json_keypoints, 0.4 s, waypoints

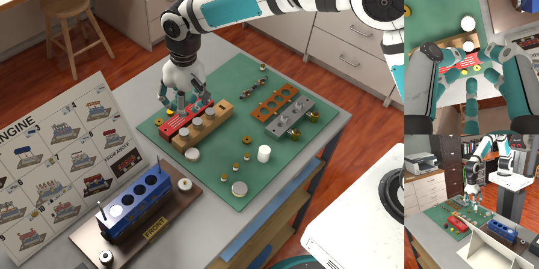R 589 168 215, -1 1 -100, 91 42 0, 38, tips 0 -27 147, 25 -8 146, 16 22 147, -16 22 147, -25 -8 147. Base. Camera 43 588 951, 47 -41 -78, -65 -76 1
{"arm": {"points": [589.1, 167.4, 335.3, 562.0, 155.9, 215.3, 615.0, 180.6, 215.2], "thumb": [0.0, -27.0, 146.8], "index": [25.3, -8.2, 146.4], "middle": [16.1, 22.2, 146.8], "ring": [-15.8, 22.1, 146.9], "little": [-25.2, -8.0, 147.0]}, "base": [0.0, 0.0, 0.000]}

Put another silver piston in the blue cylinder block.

{"arm": {"points": [622.6, 53.8, 284.0, 595.7, 41.5, 164.1, 648.9, 66.3, 164.0], "thumb": [0.0, -26.9, 147.1], "index": [24.8, -8.8, 146.6], "middle": [16.1, 22.2, 147.2], "ring": [-15.9, 22.3, 146.8], "little": [-25.8, -7.9, 146.9]}}
